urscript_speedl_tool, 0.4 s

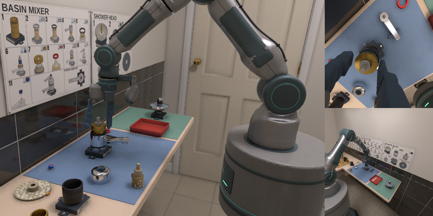R -178 360 909, -1 100 -1, 95 1 31, 60. Base. Camera 472, 2 30 95, 100 -7 0

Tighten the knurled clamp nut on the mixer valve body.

speedl(in_tool([0.042, -0.022, -0.001, -0.02, 0.00, -1.71]), a=5)
rq_move(124)
set_base([0.000, 0.000, 0.000])
